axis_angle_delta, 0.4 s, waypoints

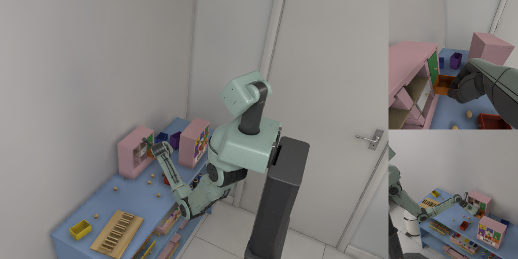R 588 -463 109, 49 -16 -85, -26 -97 4, 0, tips 20 49 148, 22 65 150, 8 54 75, -14 51 68. Base. Camera -113 918 1375, 27 -77 -57, -92 -38 8

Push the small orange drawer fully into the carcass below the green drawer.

position: 1.1 0.0 0.0; thumb: 0.3 1.1 -0.4; index: 0.2 -1.1 -0.4; middle: 0.0 0.0 0.0; ring: 0.0 -0.1 0.1
